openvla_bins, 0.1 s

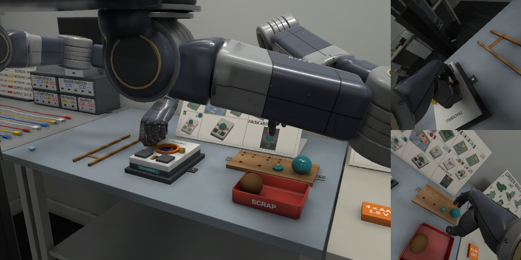R 194 -12 758, -1 95 32, 47 -28 84, 63, tips 15 8 124, 24 85 125, 7 86 126, -10 40 66, -21 40 59. L -117 45 912, 0 95 32, 55 -27 79, 5, tips 18 -32 106, 18 -61 108, 7 -43 68, -10 -40 60, -21 -40 55. Base. Camera 382, 0 -95 -32

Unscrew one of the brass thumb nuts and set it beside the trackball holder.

128 128 128 128 128 128 167 128 128 128 128 128 128 128 128 128 128 128 128 128 128 128 128 128 128 129 87 114 6 128 127 128 128 128 128 128 127 127 128 128 128 128 128 128 128 128 128
